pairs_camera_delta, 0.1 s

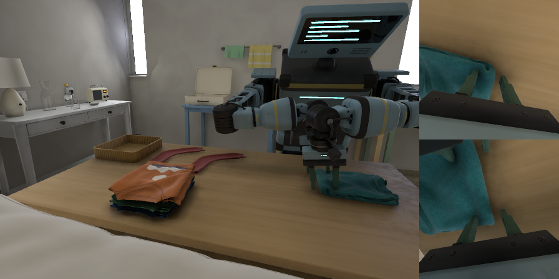R 380 106 832, 9 99 13, -93 4 36, 51. L 345 138 716, 15 95 28, -93 5 36, 49. Base. Camera 354, 0 -96 -27

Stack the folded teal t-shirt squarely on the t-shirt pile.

R: position x=+0 y=+1 z=+0 | L: position x=+0 y=+2 z=+0
